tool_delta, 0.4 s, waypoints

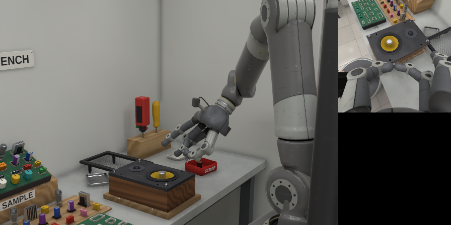R 54 419 1234, -61 74 -29, -42 1 91, 1, tips 0 -15 158, 30 100 173, 0 10 161, -30 101 173. Base. Camera 1341, 0 23 97, 100 -1 0

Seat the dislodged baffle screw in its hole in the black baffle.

R506463504514529492499t500503498i500500500m500496497r500500500 B500500500
